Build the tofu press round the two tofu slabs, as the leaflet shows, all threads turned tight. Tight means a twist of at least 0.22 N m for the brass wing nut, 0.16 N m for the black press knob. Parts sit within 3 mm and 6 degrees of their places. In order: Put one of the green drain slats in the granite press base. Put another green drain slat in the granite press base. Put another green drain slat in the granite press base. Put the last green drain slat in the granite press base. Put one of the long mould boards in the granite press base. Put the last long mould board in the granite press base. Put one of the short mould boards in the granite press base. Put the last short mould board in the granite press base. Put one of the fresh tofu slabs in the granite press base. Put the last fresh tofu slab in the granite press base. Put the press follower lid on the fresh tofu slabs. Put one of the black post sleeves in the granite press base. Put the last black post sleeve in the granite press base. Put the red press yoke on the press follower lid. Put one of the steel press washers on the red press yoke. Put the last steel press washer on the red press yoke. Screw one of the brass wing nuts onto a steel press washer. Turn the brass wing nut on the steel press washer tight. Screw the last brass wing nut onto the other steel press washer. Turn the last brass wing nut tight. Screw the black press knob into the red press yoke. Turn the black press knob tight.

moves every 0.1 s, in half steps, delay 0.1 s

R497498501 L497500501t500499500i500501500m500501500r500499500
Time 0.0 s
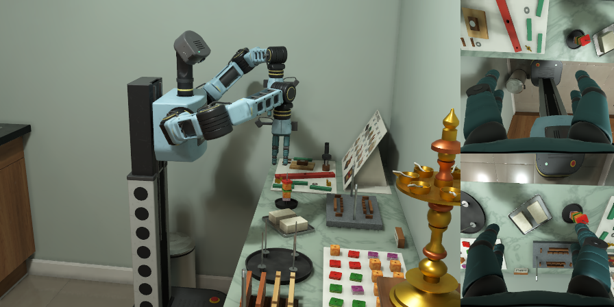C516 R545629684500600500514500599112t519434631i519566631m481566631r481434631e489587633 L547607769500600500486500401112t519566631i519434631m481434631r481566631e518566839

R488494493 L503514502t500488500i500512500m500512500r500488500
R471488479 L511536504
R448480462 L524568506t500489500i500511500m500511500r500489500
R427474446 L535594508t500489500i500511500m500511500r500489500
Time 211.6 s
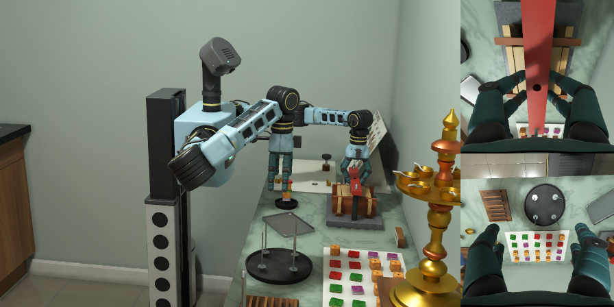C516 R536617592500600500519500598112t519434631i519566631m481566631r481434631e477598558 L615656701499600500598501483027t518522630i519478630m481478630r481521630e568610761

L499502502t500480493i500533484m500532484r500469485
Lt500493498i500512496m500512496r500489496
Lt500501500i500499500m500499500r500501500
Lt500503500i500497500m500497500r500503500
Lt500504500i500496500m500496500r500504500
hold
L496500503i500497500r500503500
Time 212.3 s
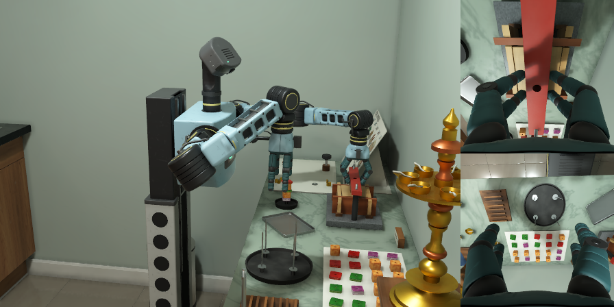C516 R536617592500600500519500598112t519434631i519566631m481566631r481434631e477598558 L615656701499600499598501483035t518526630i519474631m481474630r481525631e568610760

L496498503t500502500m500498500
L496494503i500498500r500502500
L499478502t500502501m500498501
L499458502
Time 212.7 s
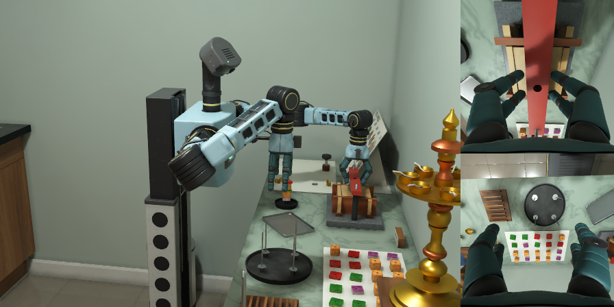C516 R536617592500600500519500598112t519434631i519566631m481566631r481434631e477598558 L615656701499600499598501483039t518528630i519472631m481472630r481528631e568610761

L497438501
L496428503
L497444501
hold
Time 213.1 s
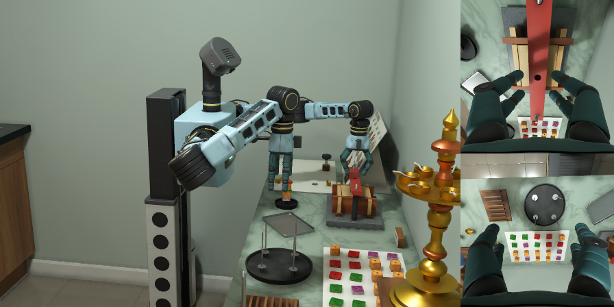C516 R536617592500600500519500598112t519434631i519566631m481566631r481434631e477598558 L615646701499600499598501483041t518529631i519472631m481471631r481528631e568606760

hold
hold
hold
hold
Lt500502500i500497501m500498500r500503501
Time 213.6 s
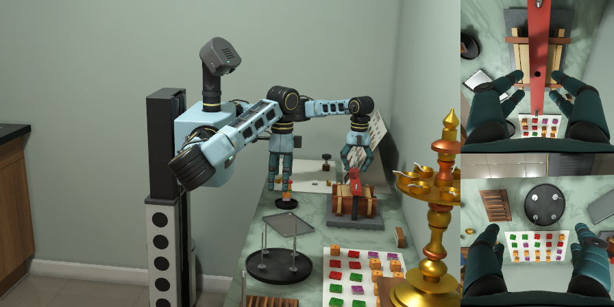C516 R536617592500600500519500598112t519434631i519566631m481566631r481434631e477598558 L615644701499600499598501483041t518529631i519472631m481471631r481528631e568605759

Lt500511502i500489503m500489502r500512503
Lt500524503i500476503m500476503r500524503
Lt500528501i500468500m500469500r500532500
Lt500525498i500472498m500473498r500527498
L498498503i500483497m500483497
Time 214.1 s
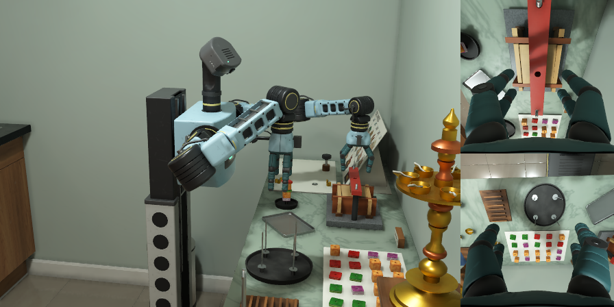C516 R536617592500600500519500598112t519434631i519566631m481566631r481434631e477598558 L615644701499600499598501483084t518551634i519451634m481451634r481549634e568605759

hold
hold
hold
L491500525500510500500t501489500i500511500m500511500r500489500
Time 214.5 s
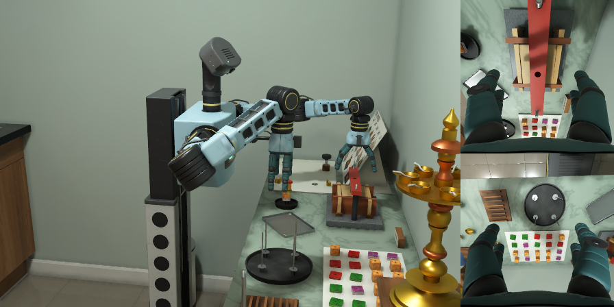C516 R536617592500600500519500598112t519434631i519566631m481566631r481434631e477598558 L615643701499600499598501483112t518565632i519435631m481434631r481565632e568605759

L481502551501520498500
L468502585501534498500t500490499i500511499m500511499r500490499
L460502608500542500500t500491499i500510499m500510499r500491499
L454502623500550500500t500490499i500511499m500510499r500490499
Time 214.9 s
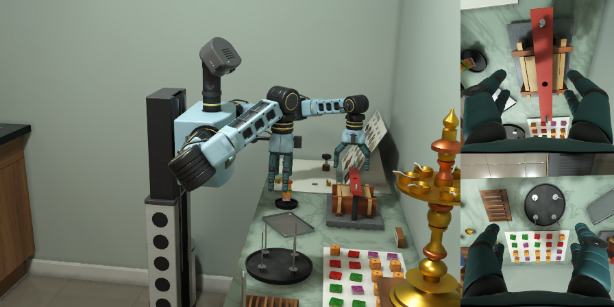C516 R536617591500600500519500598112t519434631i519566631m481566631r481434631e477598558 L612644710500600500595500470091t519553632i519446631m481446631r481554631e566605767

L452504631500552500500t500489494i500512494m500511495r500489496
L451508633500554500500t500488487i500513488m500512488r500488489
L450516630502552501500t500484483i500517483m500517483r500483483
L453534625502550501500t500487486i500514485m500515485r500485484
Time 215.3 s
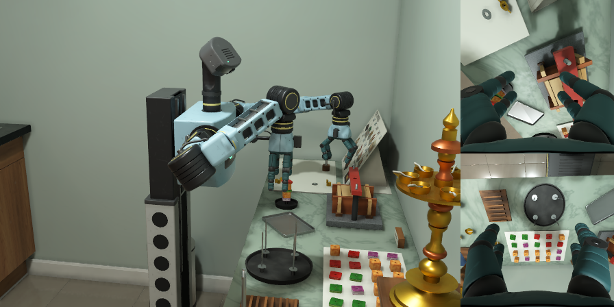C516 R536617592500600500519500598112t519434631i519566631m481566631r481434631e477598558 L604645732500600500582500443060t519538622i519461624m481460624r481540625e555607785

L455556617502548501500t500490490i500510489m500511489r500489488
L460578608500544500500t500491495i500508493m500509493r500492492
L462590600500540500500t500492497i500508496m500508496r500492496
L465594595500538500500t500497499i500502498m500507498r500493498
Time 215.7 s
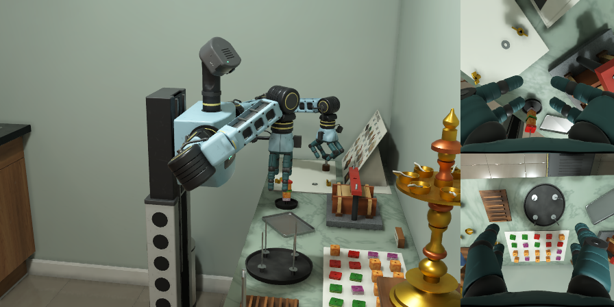C516 R536617592500600500519500598112t519434631i519566631m481566631r481434631e477598558 L596655752501600500563499422032t519523610i519475610m481475611r481525610e540609799

L464596592502538501500t500497499i500505499m500503499r500497499
L466596589500536500500i500503498m500502498r500498498
L468592581500532500500t500495497i500507496m500506496r500494496
L477580561501524498500t500499499i500502499m500503498r500497499
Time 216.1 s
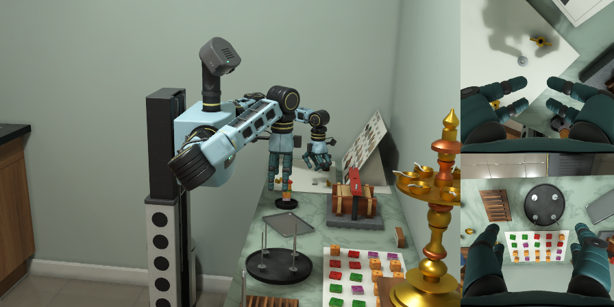C516 R536617592500600500519500598112t519434631i519566631m481566631r481434631e477597558 L591672767500600500544500410023t519519609i519480608m481480609r481520609e527609806

L483566539501516498500t500501501i500500501m500500501r500500501
L492542518
Lt500501501
hold
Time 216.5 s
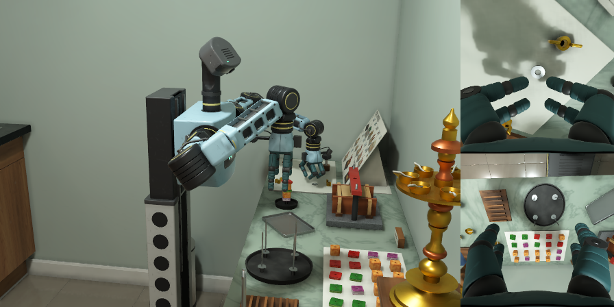C516 R536617592500600500519500598112t519434631i519566631m481566631r481434631e477597558 L588683774500600500535500406021t519519609i519481608m481482609r481519609e522609808

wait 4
L499498497
hold
hold
hold
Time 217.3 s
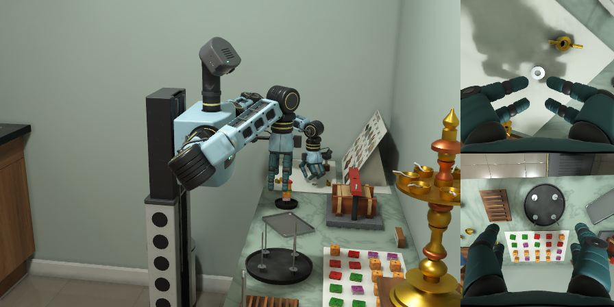C516 R536617592500600500519500598112t519434631i519566631m481566631r481434631e477597558 L588683774501600500536500407022t519519609i519481609m481481609r481519609e522609808

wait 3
L497514498
L495528497499500502500
L495538497
L497536498
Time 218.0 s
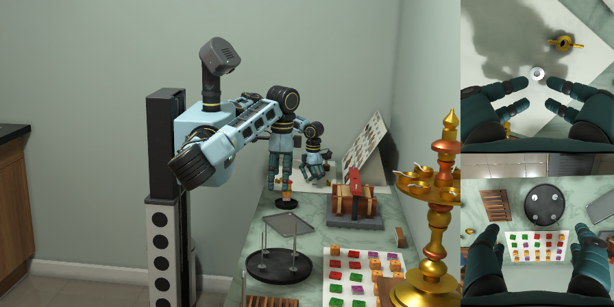C516 R536617592500600500519500598112t519434631i519566631m481566631r481434631e477597558 L588685773500600500536500407022t519519609i519481609m481481609r481519609e523609808

L497524498
hold
hold
L497500501
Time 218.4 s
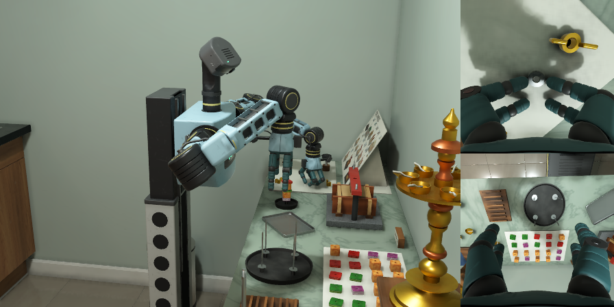C516 R536617592500600500519500598112t519434631i519566631m481566631r481434631e477597558 L588690773500600499536500407022t519519609i519481609m481481609r481519609e524610807

hold
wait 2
Lt500495500i500504500m500505500r500495500
hold
Lt500495500i500505500m500505500r500495500
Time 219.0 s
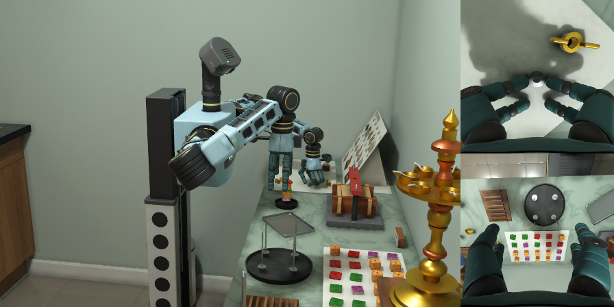C516 R536617592500600500519500598112t519434631i519566631m481566631r481434631e477597558 L588690773500600499536500407018t519517609i519483609m481483609r481517609e524610807

Lt500495500i500504500m500505500r500495500
Lt500501500i500502500m500504500r500495500
Lt500499499i500502499m500501499r500499499
Lt500497498i500505497m500502498r500498498
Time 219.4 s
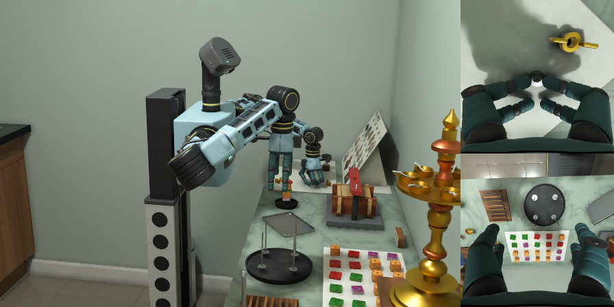C516 R536617592500600500519500598112t519434631i519566631m481566631r481434631e477597558 L588690773500600500536500407013t519514609i519485609m481489609r481511609e524610807

Lt500495497i500506496m500504496r500497496
Lr500497497
Lt500495497i500507496r500497498
hold
Lm500501500r500499500
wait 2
L499472497
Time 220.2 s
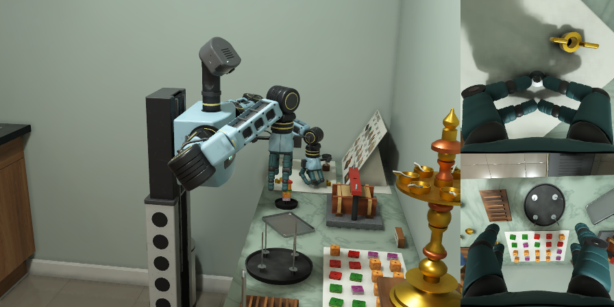C516 R536617592500600500519500598112t519434631i519566631m481566631r481434631e477597558 L588690773500600500536500407013t519514609i519485609m481493605r481508605e524610807

L501442489
L505416459500506500500
L509408427502512501500e534496489
L514416393500518500500e559502476
